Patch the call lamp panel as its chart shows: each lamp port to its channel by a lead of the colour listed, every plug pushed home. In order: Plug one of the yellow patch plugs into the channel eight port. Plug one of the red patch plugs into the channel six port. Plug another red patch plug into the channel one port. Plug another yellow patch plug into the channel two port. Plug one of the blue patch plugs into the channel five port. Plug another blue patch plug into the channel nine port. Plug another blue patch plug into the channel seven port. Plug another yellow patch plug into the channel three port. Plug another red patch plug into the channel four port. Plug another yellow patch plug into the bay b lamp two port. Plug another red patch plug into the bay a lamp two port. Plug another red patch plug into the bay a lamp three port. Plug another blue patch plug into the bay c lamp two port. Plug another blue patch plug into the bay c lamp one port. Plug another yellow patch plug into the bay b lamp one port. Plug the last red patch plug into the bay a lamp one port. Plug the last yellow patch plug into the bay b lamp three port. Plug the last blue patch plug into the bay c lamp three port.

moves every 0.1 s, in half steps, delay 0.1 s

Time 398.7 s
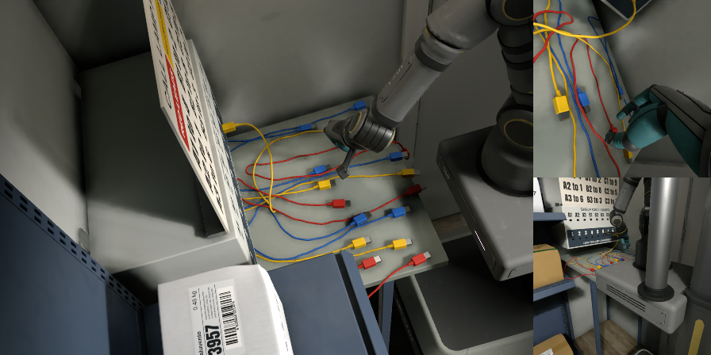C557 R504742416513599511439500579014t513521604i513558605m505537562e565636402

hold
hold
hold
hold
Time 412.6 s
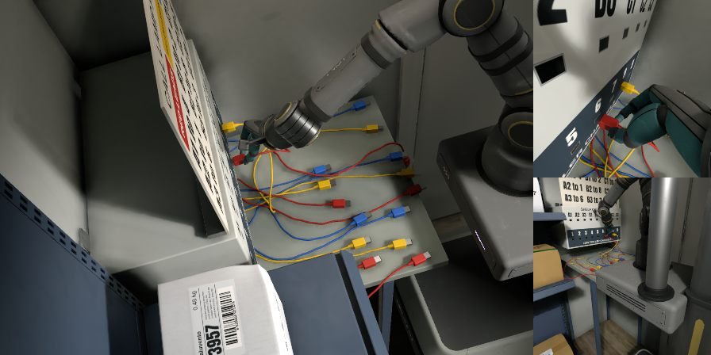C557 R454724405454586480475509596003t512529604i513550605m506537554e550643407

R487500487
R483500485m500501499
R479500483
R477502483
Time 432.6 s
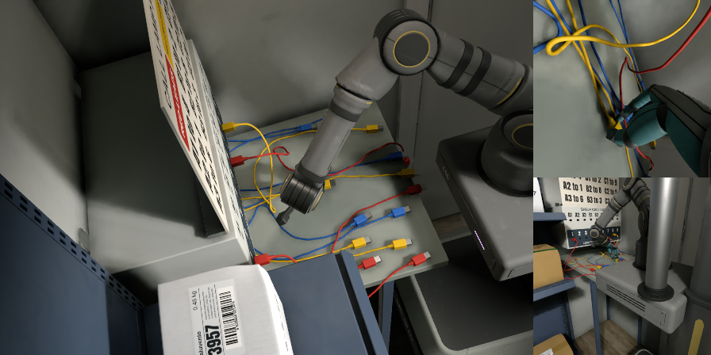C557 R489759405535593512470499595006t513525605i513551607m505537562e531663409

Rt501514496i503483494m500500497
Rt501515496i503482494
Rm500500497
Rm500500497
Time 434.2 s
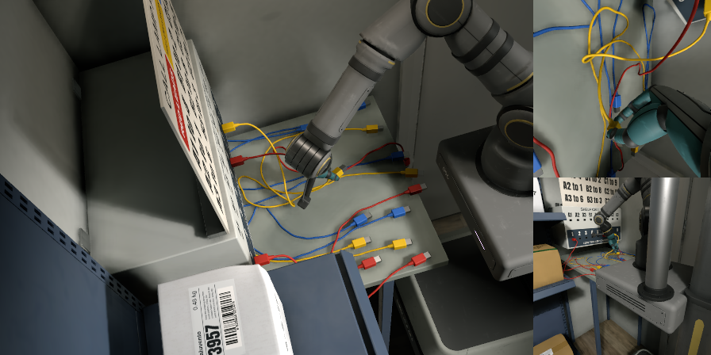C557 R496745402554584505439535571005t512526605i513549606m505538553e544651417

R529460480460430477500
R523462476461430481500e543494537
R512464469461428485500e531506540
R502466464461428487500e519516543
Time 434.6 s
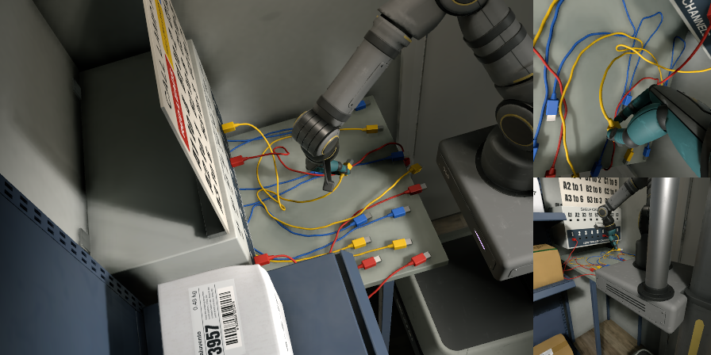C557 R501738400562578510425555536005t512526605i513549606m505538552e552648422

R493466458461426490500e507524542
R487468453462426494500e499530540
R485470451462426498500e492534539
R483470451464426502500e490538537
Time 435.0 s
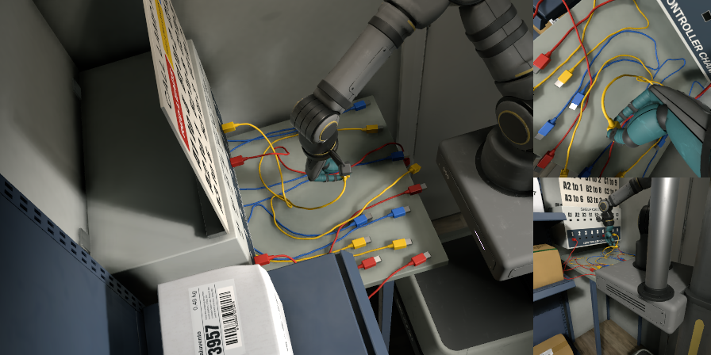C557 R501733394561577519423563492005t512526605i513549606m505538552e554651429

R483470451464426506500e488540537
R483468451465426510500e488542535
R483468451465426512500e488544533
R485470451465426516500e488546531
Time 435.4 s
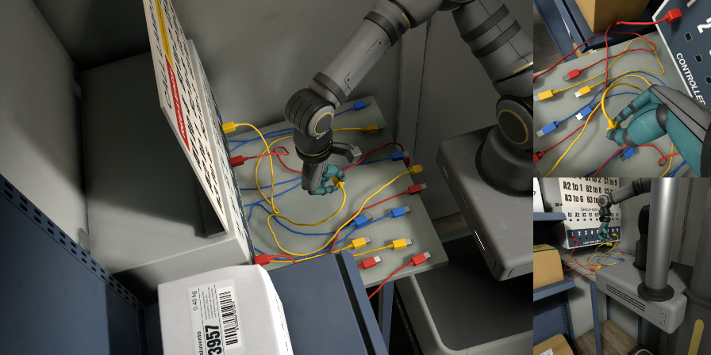C557 R498729386549583526433555451005t512526605i513549606m505538552e552657434

R485470453465428520500e488548529
R483472455466428524500e488550529
R479476457468430528500e486554527
R473480460468430530500
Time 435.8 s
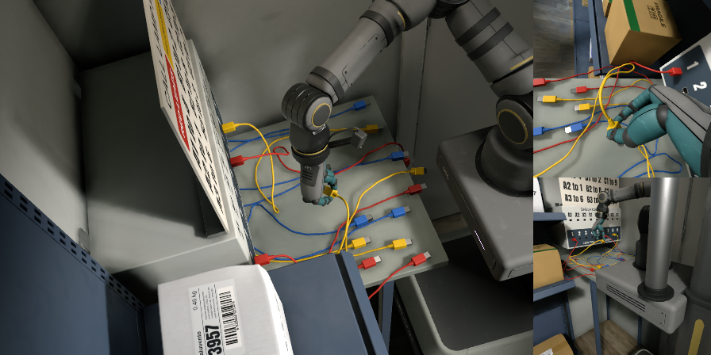C557 R495724378530592526454538419005t512526605i513549606m505538552e550664439

R470486464468432534500
R466490466468434536500
R462494468469436540500
R460496471469438544500
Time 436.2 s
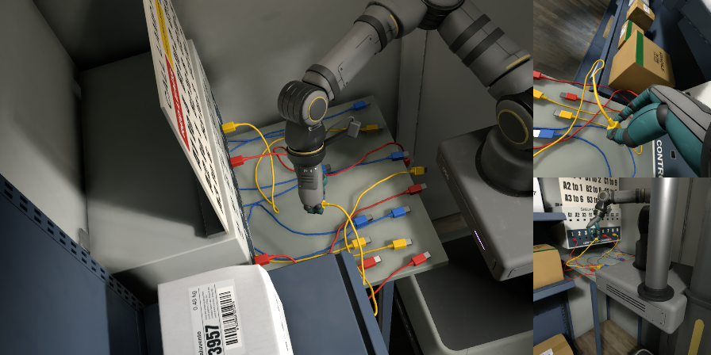C557 R490722372505599516484517403005t512526605i513549606m505538552e547673442

R458498471471440546500
R456500473473444546500
R452504473477454540500
R446510475482466533500
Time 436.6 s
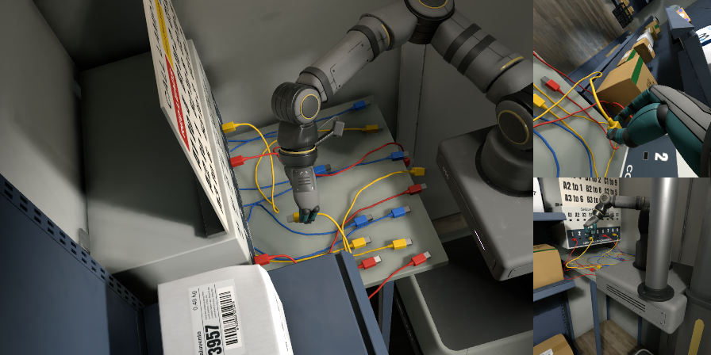C557 R483721367479598497515500401005t512526605i513549606m505538552e545684444

R443516480487478521500e469544480
R443518482493488512500e464534472
R451516487
R463512490
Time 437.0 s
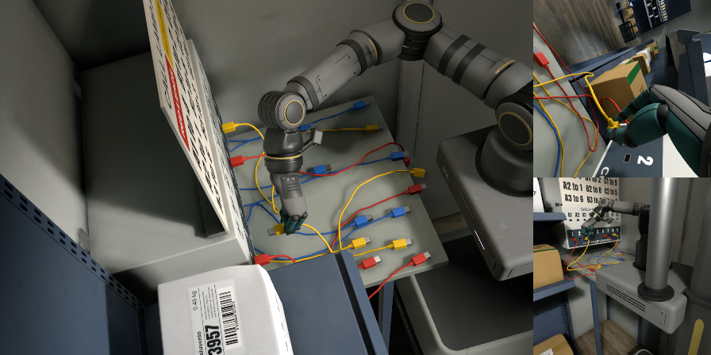C557 R474723363467593485530495405005t512526605i513549606m505538552e540691441

R478506495
hold
hold
hold
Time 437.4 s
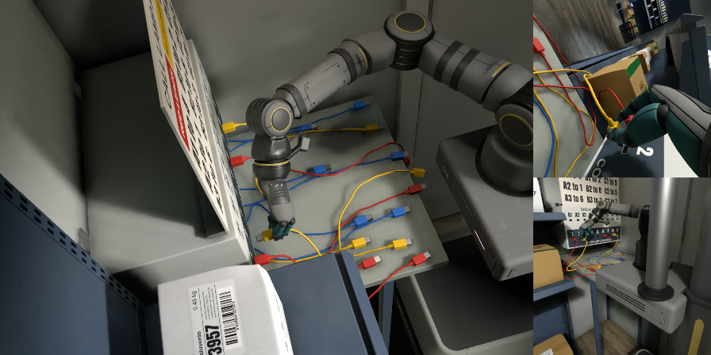C557 R469725362466593484531495405005t512526605i513549606m505538552e537692439

hold
R498498496502504502500
R494498494502506502500
R492498495
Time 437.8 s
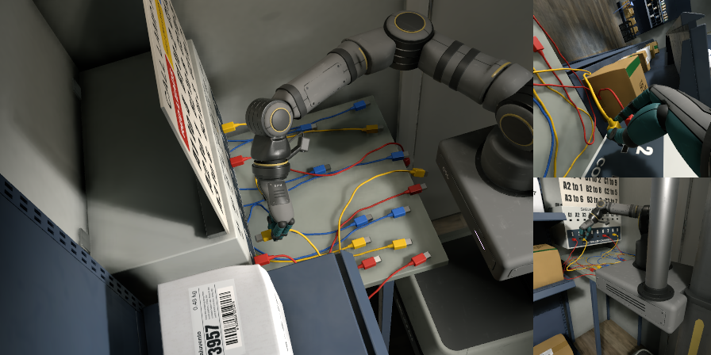C557 R469724362465593485530496405005t512526605i513549606m505538552e537692438

R488498495500504500500
R488500497
R488500497
R488500497
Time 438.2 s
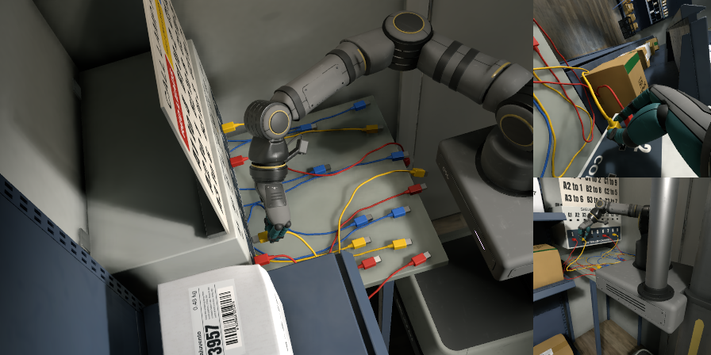C557 R467724361465593486528496404005t512526605i513549606m505538552e536691438

R488500497
R488500497
R488498497
R490498499
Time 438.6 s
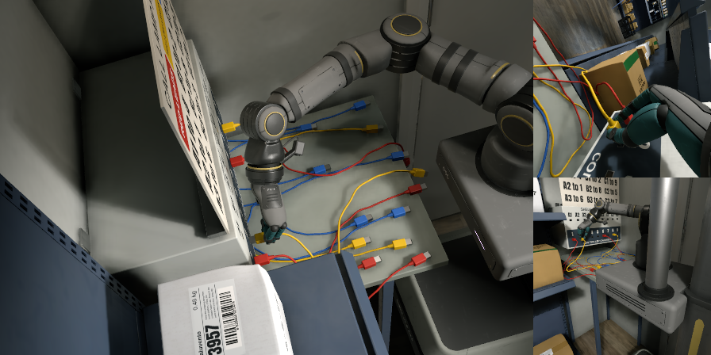C557 R465724360465593486528496404005t513526605i513549606m505538552e535691436

R492500499
hold
hold
hold
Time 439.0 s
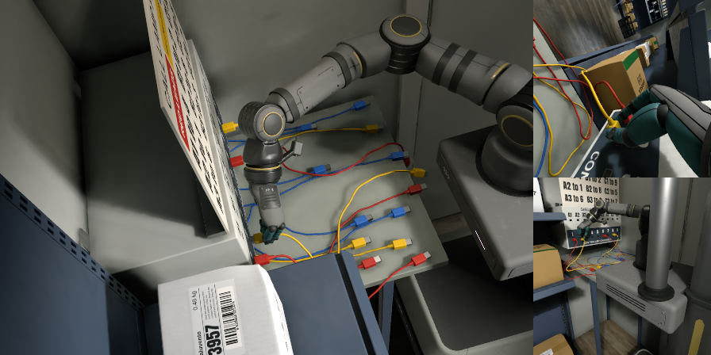C557 R465724360465593486528496404005t514526605i513549606m505538552e534691436

hold
R494500502t501520493i504480492m500500501
R492500503t502532485i506469482m500499501
R490500505t504540477i509462473
R488502505i509461473
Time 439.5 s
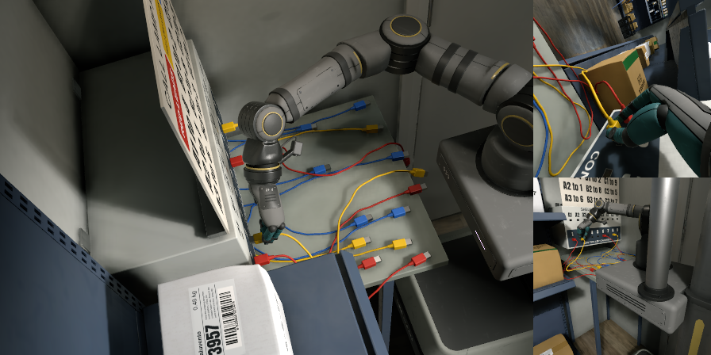C557 R464724360465593486528496404004t514526605i513549606m505538553e534691435

R484500507
R480500505
R476500506m500501499
R474502504
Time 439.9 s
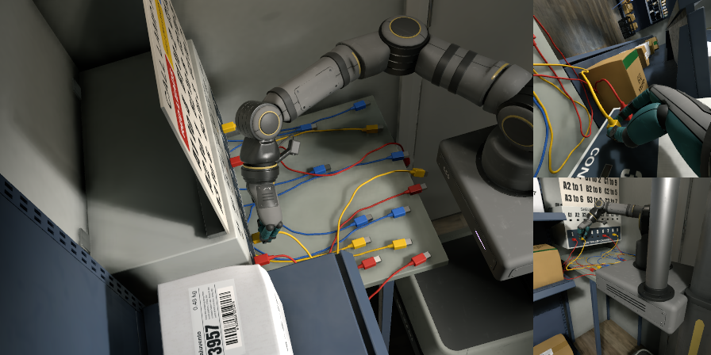C557 R463724361465593486528496404003t514528604i514549606m505537553e533691435

R474502504
R472504502
R474504500
R480504499
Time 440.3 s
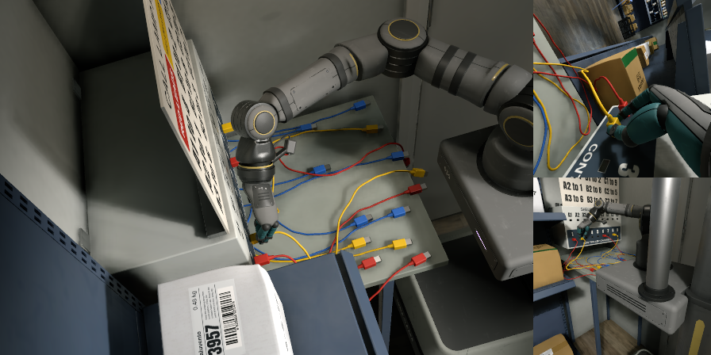C557 R461724361466593486529496404002t516530604i514551607m505538553e532691433

R482502499
hold
hold
hold
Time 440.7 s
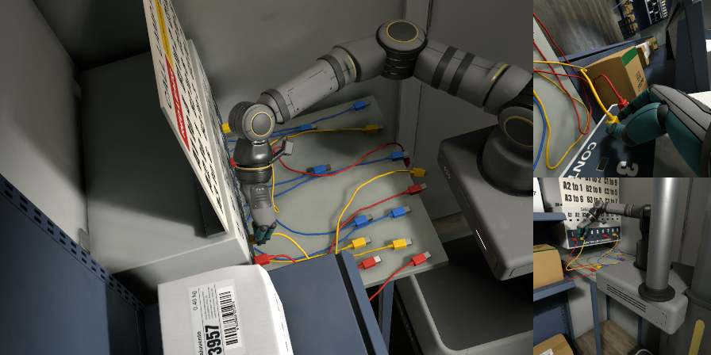C557 R461724361466593486529496404002t518530604i514551607m505538553e532691432

R486504501t500528486i506466481
R490504499t499510497i501487496
R496504498t499500500i500501500
R502504498t499500500
R508502495t498500500
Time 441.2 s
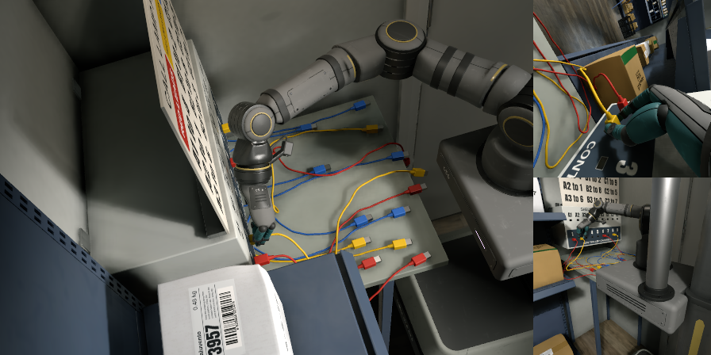C557 R460724360465593486528496404005t519528604i514553607m505538553e532691432

R512500495i500499500
R512498497t500498499i500503499
R512496499t498492499i499508499m500500503
R516486501t497492499i499507499m500499505
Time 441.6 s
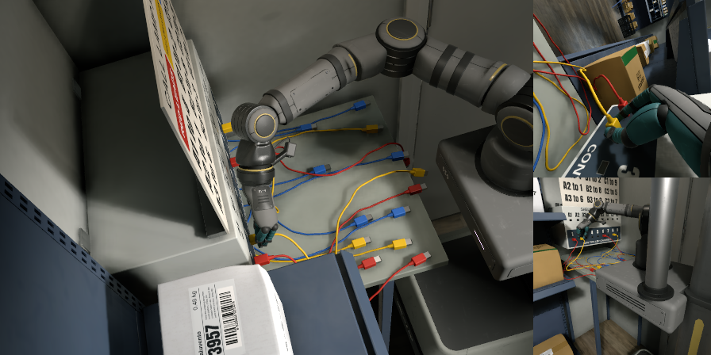C557 R462724360465593486528496404009t517524604i514554606m505538553e532691434

R524476504t496493500i499504499m500499507
R537462510502504498500t497499501i500500499m500499506e522484523
R549454517504508494500t499502501i500499500
R555454520509516483500t499503500m500500503
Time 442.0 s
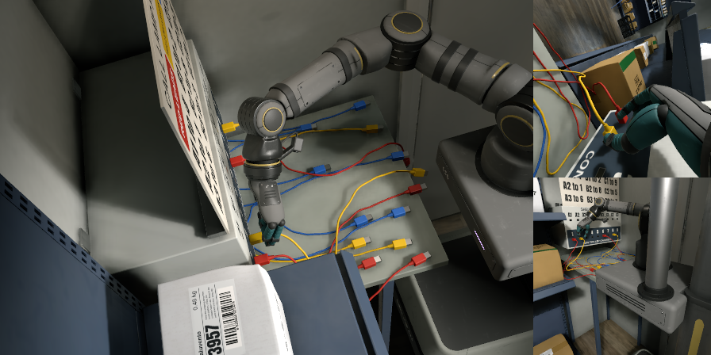C557 R466720361465593487527496404017t513518604i513559605m505537560e535689436

R558464526512526473500
R552478529518538463500
R546492533523550456500
R540502535527558452500
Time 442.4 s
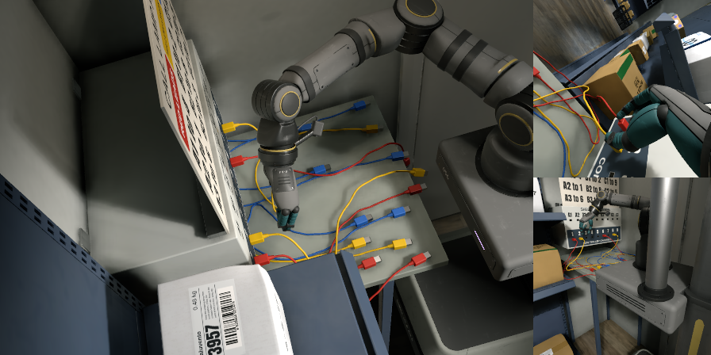C557 R475715365477597498512500401014t513520604i513559606m505537562e539683439

R538506536529562452500e517442491
R539508538529566456500
R539508538529568458500
R539508540532570462500
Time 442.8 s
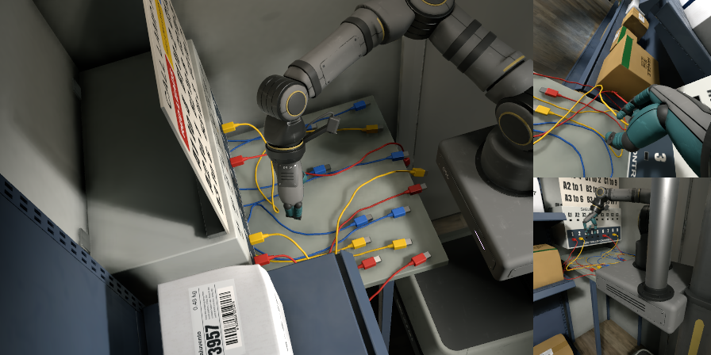C557 R482716371505599516481516403014t513521604i513559606m505537562e543673438

R537510540532572466500
R533510542532572470500e525446480
R531514542532574472500e523452478
R521516547534574476500e519456477
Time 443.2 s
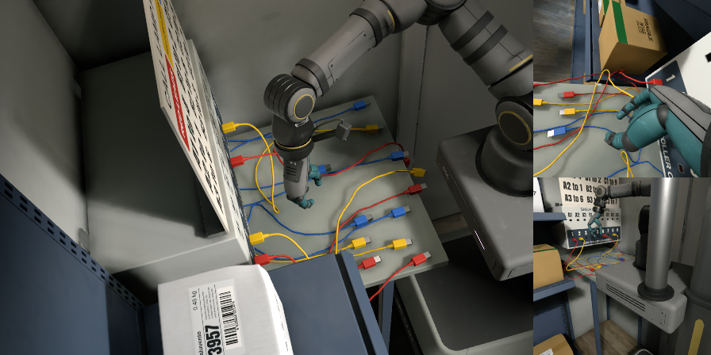C557 R489718378531592525451538421014t513521604i513559606m505537562e547664436

R513518547535576480500e512458471
R503522552535576484500e508462469
R496524554535576488500e502468468
R490526557536576492500e498472466
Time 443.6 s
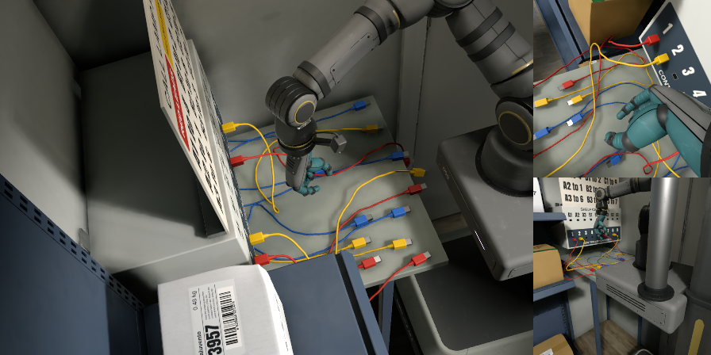C557 R492721385551583524431556454014t513521604i513559606m505537562e549657432

R488526557538576496500e494478466
R486526557538576500500e494480466
R486526557538574504500e492484468
R486526559541574507500e490486471
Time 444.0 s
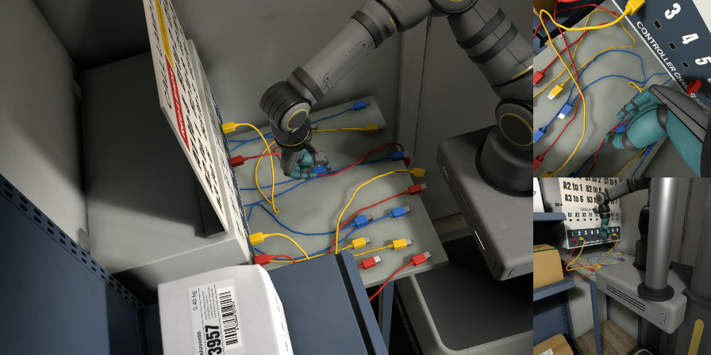C557 R490725394562577516423563497014t513521604i513559606m505537562e548654427

R486526559541574511500e490490471
R488526559541574515500e490492473
R488526557541572517500
R490526555541570521500
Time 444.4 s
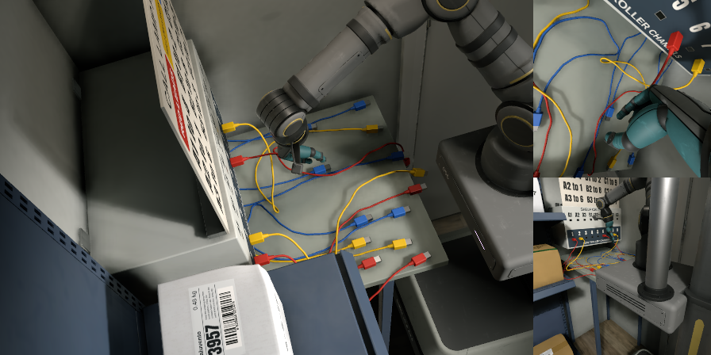C557 R488729403563578507427555541014t513521604i513559606m505537562e547652422

R489526553542568525500
R491530547544568529500
R491534541544566531500
R490544529542562533500e466518476
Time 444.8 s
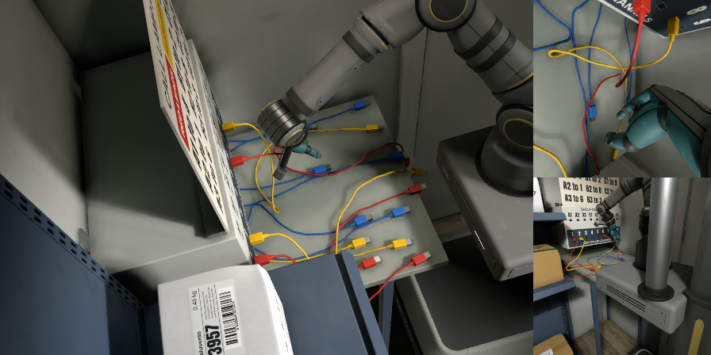C557 R487734411554584503444533576014t513521604i513558606m505537562e545651418

R489554519540556533500e461528479
R491562509534546530500e457536481
R490566503528534524500
R490558499519522517500
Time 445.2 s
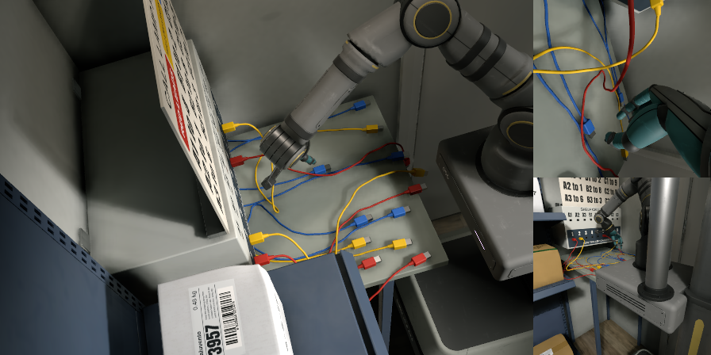C557 R485742414541591507467508594014t513520604i513558606m505537562e539655415

R492546499
R494530498
hold
hold
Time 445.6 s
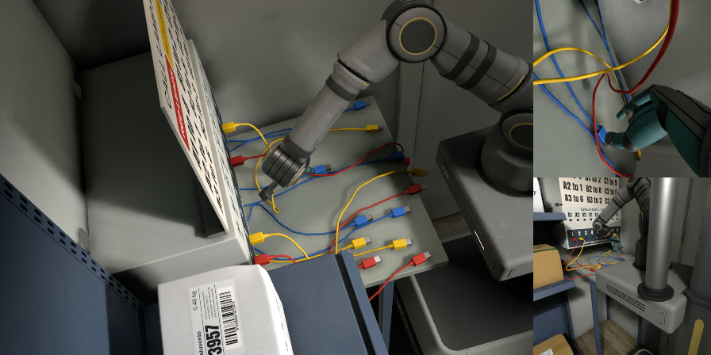C557 R483749414536593510473500596014t513520604i513558606m505537562e534660412

hold
hold
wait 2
R510502505
R523506511
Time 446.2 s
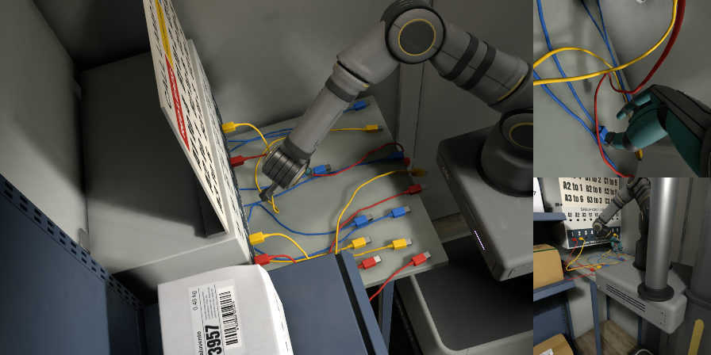C557 R483750414536593510473500596014t513520604i513558606m505537562e534660412

R535512520500502500500
R546516523
R546520523
R541524519e513492517
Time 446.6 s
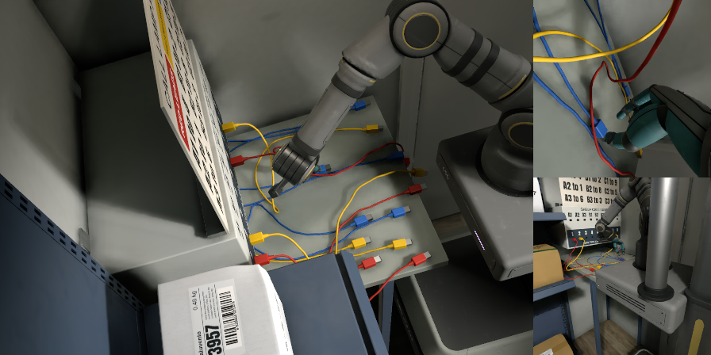C557 R489752416536593510474500596014t513520604i513558606m505537562e535658413

R531528514
R520532507
R508528497
R497520488
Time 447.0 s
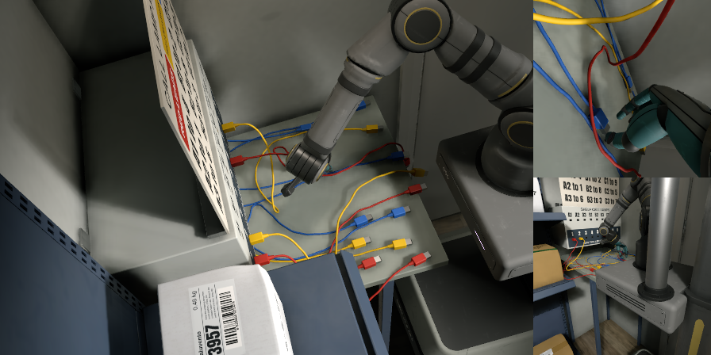C557 R494756418536593510474500597014t513520604i513558606m505537562e537658416

R485510483
R475504484
R467502486
R465502488
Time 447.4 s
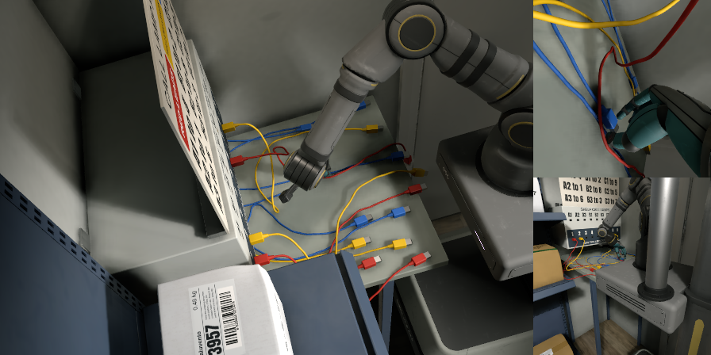C557 R491758416536593510474500597014t512521604i513558606m505537562e534660415

R471500492
R482500493
hold
hold
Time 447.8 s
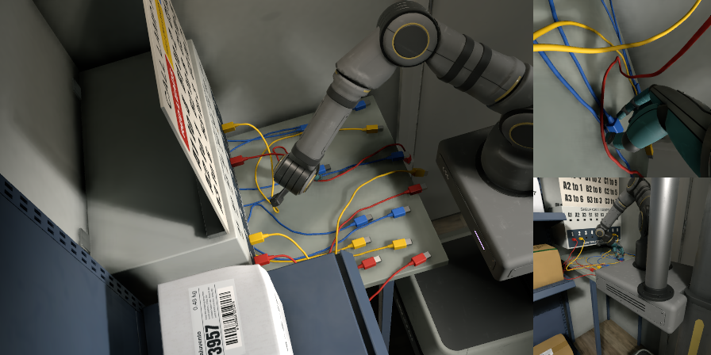C557 R487759415536593510474500597014t512521604i513558606m505537562e532663413

R498498500
hold
hold
hold
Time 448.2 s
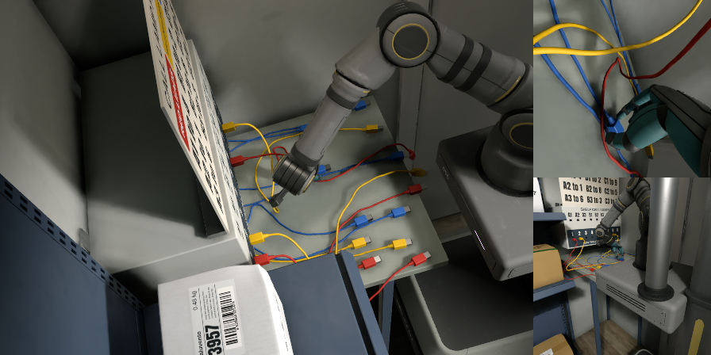C557 R487758415536593510474500597014t512521604i513558606m505537562e532663413

hold
hold
hold
hold
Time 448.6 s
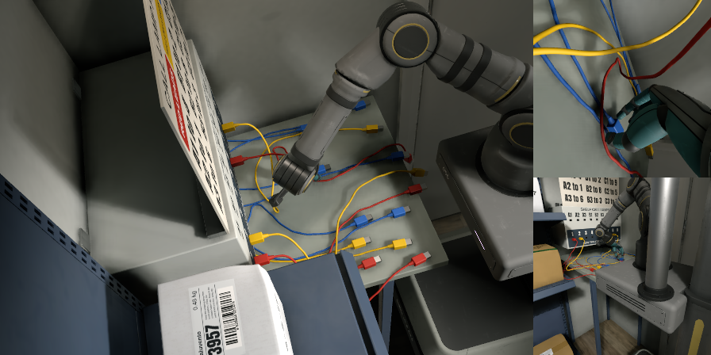C557 R487758415536593510474500597014t512521604i513558606m505537562e532663413

hold
hold
hold
hold
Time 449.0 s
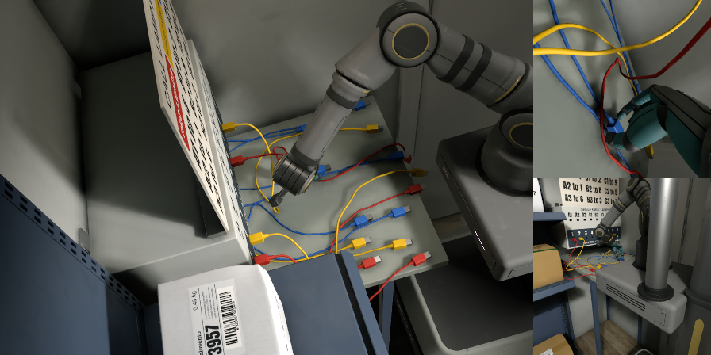C557 R487758415536593510474500597014t512521604i513558606m505537562e532663413

hold
hold
hold
R500502502
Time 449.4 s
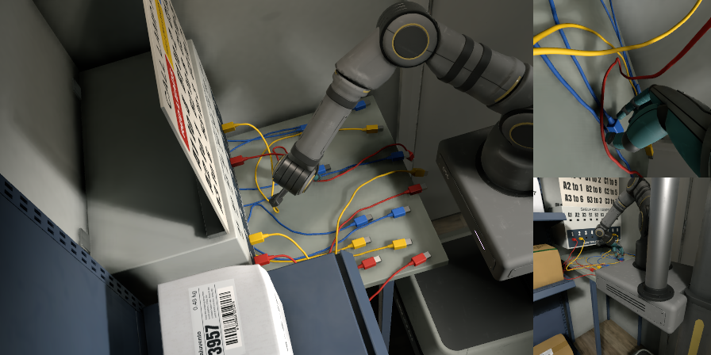C557 R487758415536593510474500597014t512521604i513558606m505537562e532663413

R498504502500502500500t501501501i500496500
Rt501504501i500494500
R498504502t500504500i500494500
Rt500506500i500494500
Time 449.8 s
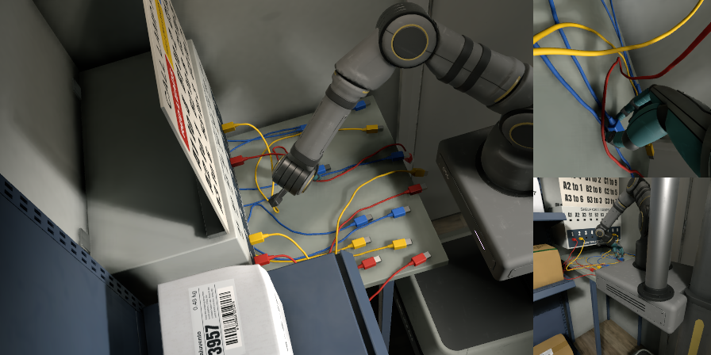C557 R487759415536593510475500597010t513522605i513554606m505537562e532663413

Rt500506500i500494500
Rt500505500i500493500
Rt501505498i501494498
Rt501512497i502487496m500500498
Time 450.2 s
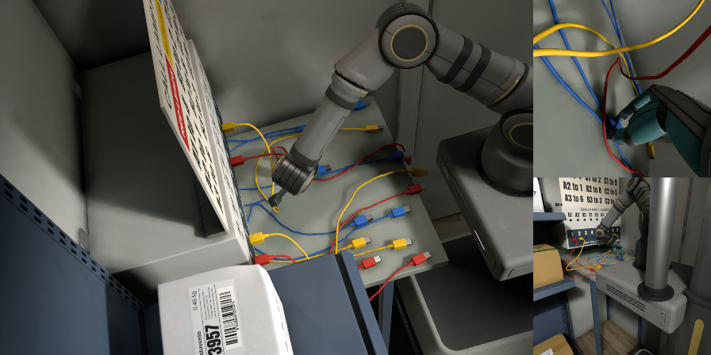C557 R487759415536593510475500597006t512525605i513551607m505537562e532664413

Rt501518494i503482493m500500497
hold
Rm500500497
Rt502518495
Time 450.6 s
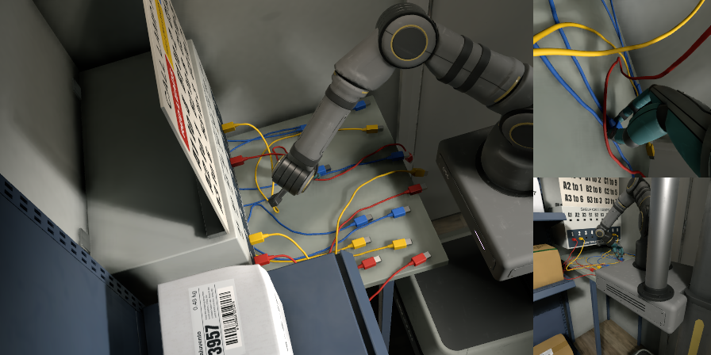C557 R487759415536593510475500597004t512526605i513549606m505537560e532664413

Rm500500497
hold
R502502500
Rm500500498
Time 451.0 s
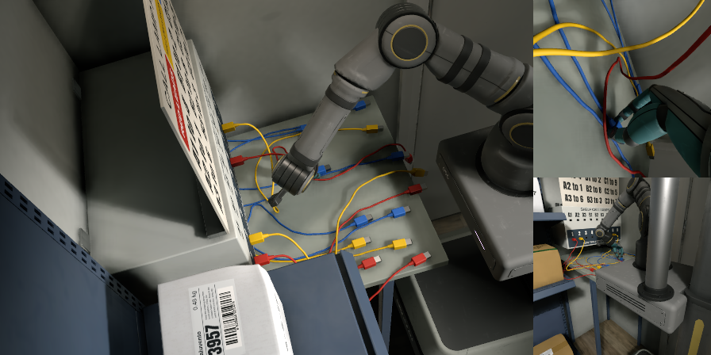C557 R487759415536593510475500597004t512526605i513549606m505537557e532664413

hold
hold
Rt502517494m500500498
hold
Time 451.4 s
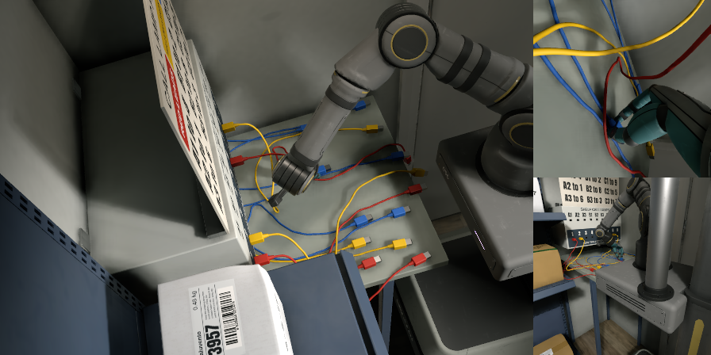C557 R487759415536593510475500597004t512527605i513549606m505537555e532664413

hold
hold
hold
hold
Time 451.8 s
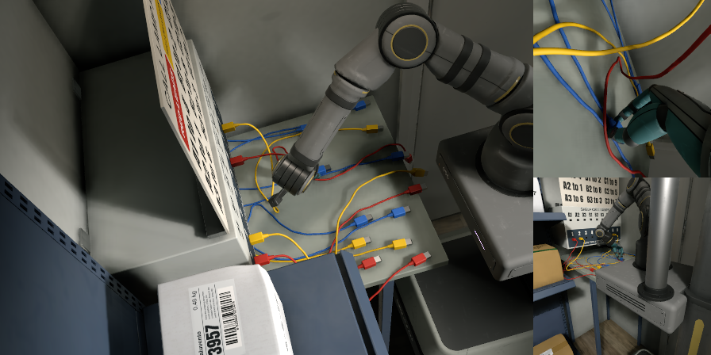C557 R487759415536593510475500597004t512527605i513549606m505537554e532664413

R502494500
R502486500
R504472502496496496500
R506460502491490493500e523476515
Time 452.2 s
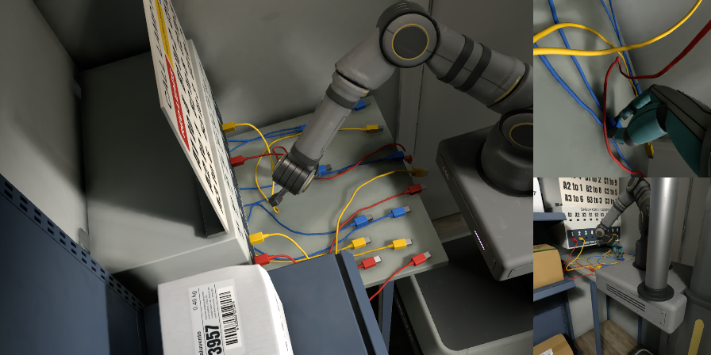C557 R487758415536593510475500597004t513527605i513549606m505537554e532663413

R510454501483478485500
R516454501475466480500
R522456501466454474500
R528460500462446470500
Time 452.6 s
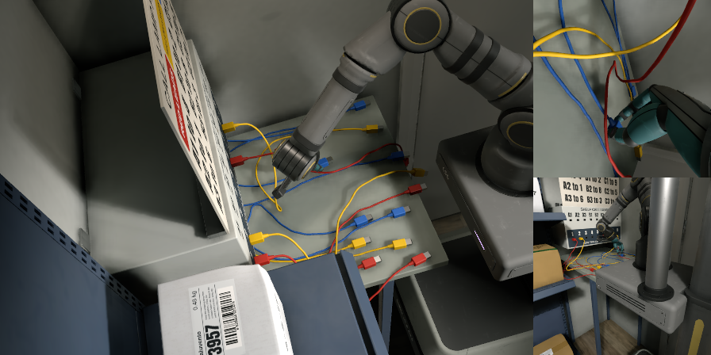C557 R489751415542590506464511593004t513527605i513549606m505537554e536659416

R530462500460440469500
R530464500460438471500e555472539
R530464498460434475500e557476538
R530464498460432477500e557480538
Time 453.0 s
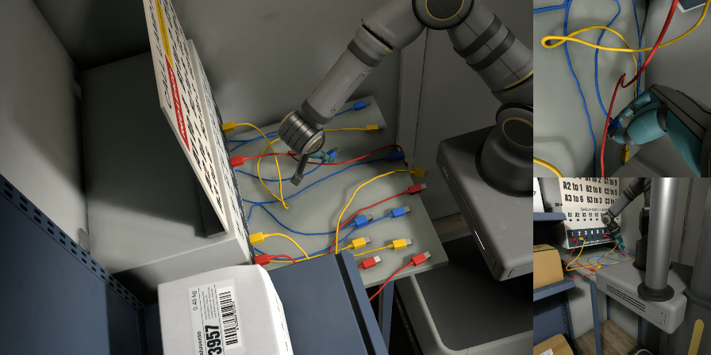C557 R494745414555583503441537572004t513527605i513549606m505537554e545653421

R524464494461430481500e552484537
R518464493461430485500e547492537
R507464488461430487500e539500538
R497464484463428490500e529512540
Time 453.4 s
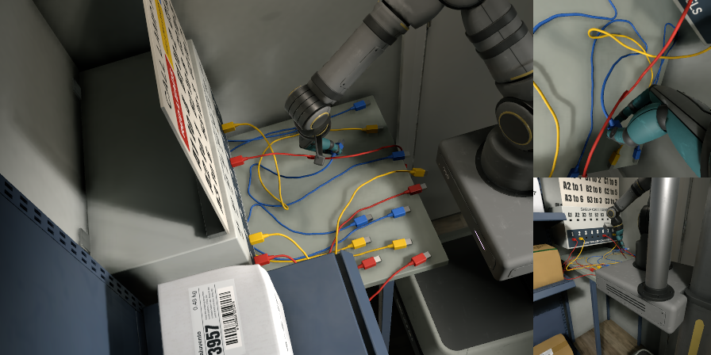C557 R498740414561579508425555536004t513527605i513549606m505537554e553650427

R487464481464428494500
R480464477466426496500
R476462475466426500500
R474462474466426504500
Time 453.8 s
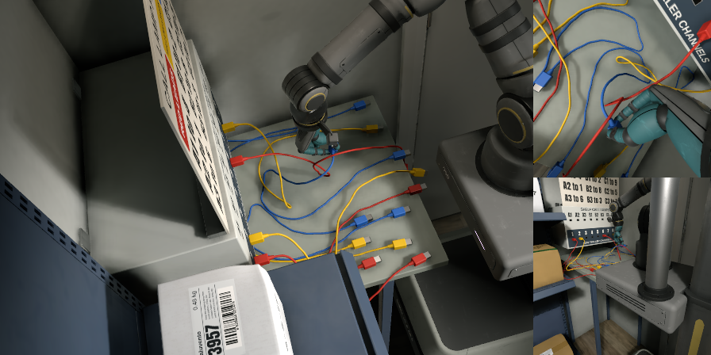C557 R496734411559579517421561494004t513527605i513549606m505537554e557652433

R474462474466426508500e503538540
R474462476469426512500e503542540
R476462475469426514500
R474464476469426518500
